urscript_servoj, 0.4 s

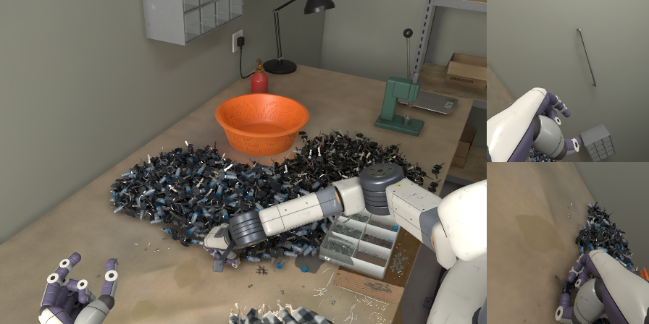R joints 70 48 -88 89 35 -67 56, 642 -325 -2, -3 -30 -95, 99 -11 1, 11, tips 17 25 106, 18 60 108, 6 44 73, -10 40 65, -22 39 59. L joints 33 45 -18 124 37 -26 127, 562 148 423, 29 -90 33, -95 -31 0, 24, tips 15 -20 125, 15 -74 125, 6 -43 74, -10 -40 66, -21 -39 60. Torso joints 598. Base. Camera 142 476 908, 41 -74 -54, -87 -49 1
servoj([1.2211, 0.8349, -1.5399, 1.5481, 0.6064, -1.1695, 0.9788]) # right
rq_move(225) # right
set_thumb([0.017, 0.025, 0.106]) # right
set_index([0.018, 0.060, 0.108]) # right
set_middle([0.006, 0.044, 0.073]) # right
set_ring([-0.010, 0.040, 0.065]) # right
set_little([-0.022, 0.039, 0.059]) # right
servoj([0.5783, 0.7855, -0.3057, 2.1722, 0.6453, -0.4542, 2.2107]) # left
rq_move(192) # left
set_thumb([0.015, -0.020, 0.125]) # left
set_index([0.015, -0.074, 0.125]) # left
set_middle([0.006, -0.043, 0.074]) # left
set_ring([-0.010, -0.040, 0.066]) # left
set_little([-0.021, -0.039, 0.060]) # left
set_torso([0.598])
set_base([0.000, 0.000, 0.0000])

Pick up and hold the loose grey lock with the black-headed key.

servoj([1.2181, 0.8066, -1.5368, 1.5518, 0.5987, -1.1956, 0.9956]) # right
rq_move(255) # right
set_thumb([0.018, 0.034, 0.104]) # right
set_index([0.020, 0.052, 0.104]) # right
set_middle([0.006, 0.043, 0.067]) # right
set_ring([-0.010, 0.040, 0.061]) # right
set_little([-0.020, 0.040, 0.055]) # right
servoj([0.5795, 0.7851, -0.3072, 2.1703, 0.6457, -0.4537, 2.2101]) # left
rq_move(191) # left
set_little([-0.021, -0.039, 0.059]) # left
set_base([0.000, 0.000, 0.0001])
